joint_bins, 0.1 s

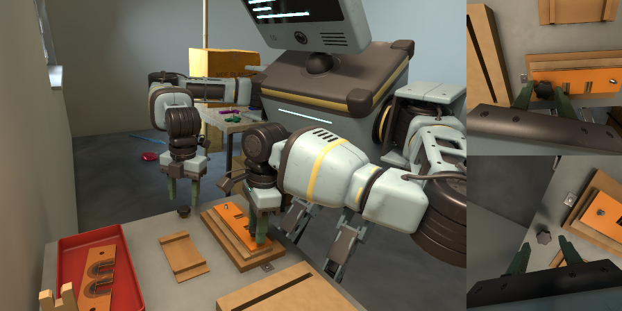R joints 124 36 -97 112 -90 85 -133, 469 -138 61, 1 0 -100, -47 88 -1, 56. L joints 114 30 -85 118 -95 94 60, 418 84 66, 0 -1 -100, -47 -88 1, 42. Torso joints 354. Base. Camera 800 417 453, -62 -68 -38, -75 66 4

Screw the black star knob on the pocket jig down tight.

128 128 128 128 128 128 128 130 126 128 130 128 128 129 169 97 128 128 128 128
